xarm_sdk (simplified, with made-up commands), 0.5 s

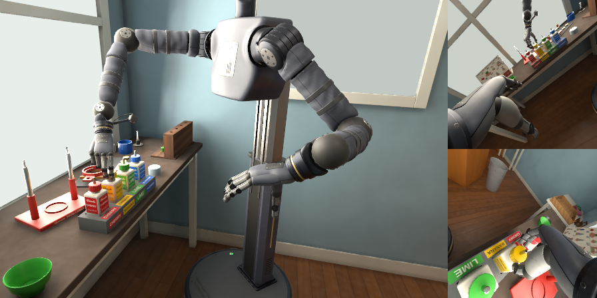R 531 -79 937, 0 0 -100, 28 96 0, 46, tips 15 17 124, 24 77 125, 6 77 125, -10 40 66, -22 39 59. L 291 433 1014, 18 -20 -96, -65 72 -26, 96, tips 15 12 123, 21 -106 124, 4 -106 125, -13 -107 122, -28 -104 102. Base. Camera 667 908 1362, -49 -81 -33, -86 51 4
right.set_servo_cartesian([531.2, -79.3, 936.8, 179.9, -0.1, 163.9])
right.set_gripper_position(403)
right.move_thumb(14.8, 16.6, 123.8)
right.move_index(23.6, 76.9, 125.3)
right.move_middle(6.3, 77.2, 125.1)
right.move_ring(-10.0, 40.2, 65.7)
right.move_little(-21.5, 39.0, 59.4)
left.set_servo_cartesian([291.1, 432.5, 1013.5, -164.7, 0.0, -137.8])
left.set_gripper_position(850)
left.move_thumb(15.0, 12.0, 123.1)
left.move_index(21.1, -105.7, 124.2)
left.move_middle(4.0, -106.2, 125.3)
left.move_ring(-12.5, -106.9, 121.5)
left.move_little(-28.1, -104.4, 102.2)
base.move(0.0, 0.0, 0.0)

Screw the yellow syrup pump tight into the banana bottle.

right.set_servo_cartesian([531.0, -79.2, 937.8, 179.7, 0.0, 206.9])
right.set_gripper_position(400)
right.move_thumb(14.3, 16.7, 123.8)
right.move_ring(-10.1, 40.3, 65.7)
right.move_little(-21.5, 39.5, 59.1)
left.set_servo_cartesian([290.7, 431.1, 1014.6, -164.8, 0.0, -137.9])
